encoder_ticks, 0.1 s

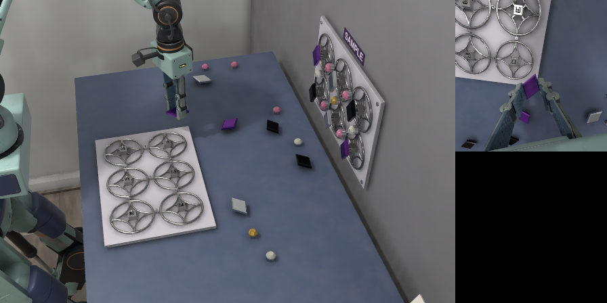R joints -45 34 -33 113 28 41 -28, 456 147 95, 1 0 -100, -40 92 0, 31. Torso joints 381. Base. Camera 339 -1037 1010, 15 73 -67, 98 -22 -1
1532,2433,1676,3332,2362,2510,1732,31,381,0,0,2048

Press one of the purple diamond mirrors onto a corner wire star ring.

1575,2397,1696,3413,2345,2460,1622,28,380,0,0,2048
